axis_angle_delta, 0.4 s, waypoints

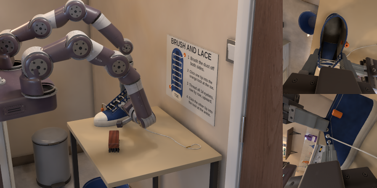R 477 -67 95, 8 99 -10, 53 -12 -84, 1. L 530 -6 131, 0 0 -100, -3 -100 0, 57. Base. Camera -353 -1557 782, 50 80 -35, 85 -53 -1

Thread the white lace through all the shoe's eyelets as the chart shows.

right position: 0.0 0.1 -0.1; rotation: -0.65 -0.75 -0.10 0.1; gripper: 1.2
left position: 0.0 0.0 0.0; rotation: -0.73 -0.58 -0.36 0.3; gripper: 4.7
base: 0.0 0.1 0.0
